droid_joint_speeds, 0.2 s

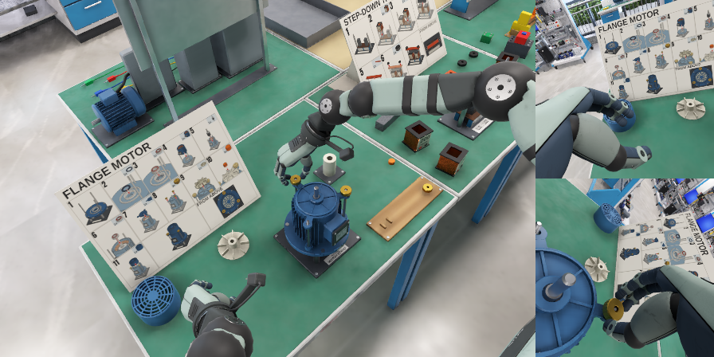R joints 114 16 39 65 11 -36 -72, 636 -81 184, 0 0 -100, 48 88 0, 23, tips 11 21 103, 19 61 105, 4 53 103, -9 35 49. L joints 126 65 59 128 54 24 3, 503 223 229, 22 -46 -86, -90 -43 0, 38, tips 13 -14 104, 20 -65 106, 5 -65 106, -8 -34 56. Torso joints 747. Base. Camera 179 297 902, 53 -35 -77, -64 -76 -10

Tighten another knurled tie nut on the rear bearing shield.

[-0.32, -0.22, -0.15, -0.86, -0.46, -1.13, -0.62, 0.64, 0.000, 0.000, 0.000, 0.006, -0.008, 0.000, 0.002, 0.009, 0.005, 0.000, -0.002, 0.009, -0.01, -0.04, 0.00, -0.02, 0.00, 0.00, 0.03, 0.53, 0.000, 0.000, 0.000, 0.000, 0.000, 0.000, 0.000, 0.000, 0.000, 0.000, 0.000, 0.000, 0.000, 0.000, 0.000, 0.00]
